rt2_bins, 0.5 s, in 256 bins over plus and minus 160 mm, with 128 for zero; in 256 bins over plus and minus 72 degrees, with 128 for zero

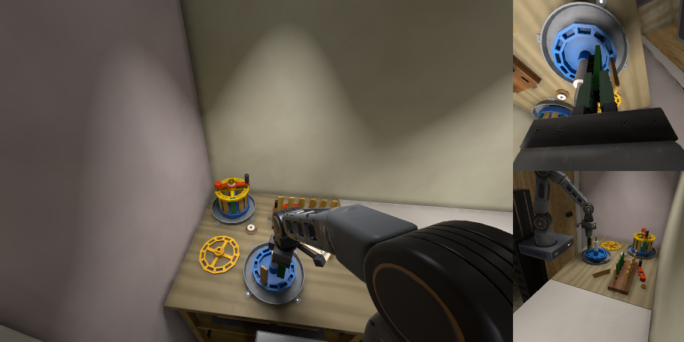R 347 131 191, 0 0 -100, -97 24 0, 8. Base. Camera 27 177 769, 80 10 -59, 12 -99 0

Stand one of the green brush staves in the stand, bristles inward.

0 114 143 116 128 127 151 255 128 128 128
